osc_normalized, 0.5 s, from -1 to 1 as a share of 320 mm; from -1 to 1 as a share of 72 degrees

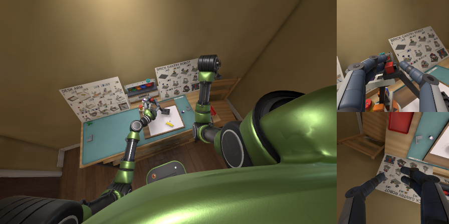R 558 -453 364, 34 -19 -92, -24 93 -28, 34, tips 0 -26 145, 12 25 147, -12 25 146. L 585 -74 227, 91 -41 3, -37 -85 -36, 29, tips 0 23 145, 12 -21 146, -12 -25 147. Base. Camera 96 -23 890, 47 -16 -87, -33 -94 0

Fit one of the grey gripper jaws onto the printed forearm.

[0.000, 0.000, 0.000, 0.000, 0.000, 0.000, 0.47, 0.000, 0.000, 0.000, 0.000, 0.000, 0.000, 0.000, 0.000, 0.000, -0.082, 0.027, 0.012, 0.000, 0.000, 0.000, 0.53, 0.000, 0.000, 0.000, 0.000, -0.005, -0.001, 0.000, 0.000, 0.000, 0.000, 0.000, 0.000]
